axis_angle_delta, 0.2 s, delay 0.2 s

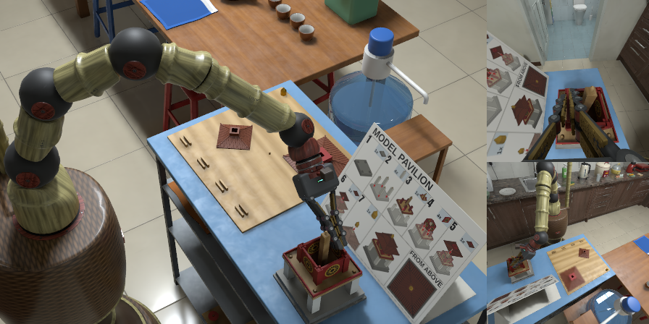R 626 -443 176, 5 -73 -69, -100 -6 -1, 5. Camera 22 -1242 1507, 28 62 -73, 91 -42 -1

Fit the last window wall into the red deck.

position: 0.0 0.0 -1.5; rotation: -0.13 -0.85 0.50 0.1; gripper: 0.0
